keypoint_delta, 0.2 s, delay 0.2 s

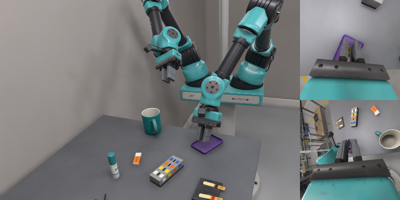R 31 335 881, -11 61 -78, -77 45 46, 15. L 133 537 755, -30 87 -40, -80 0 60, 12. Camera 587, -5 43 90, 99 12 0

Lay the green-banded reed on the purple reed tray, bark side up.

R500500500 L499513499504501500497501505
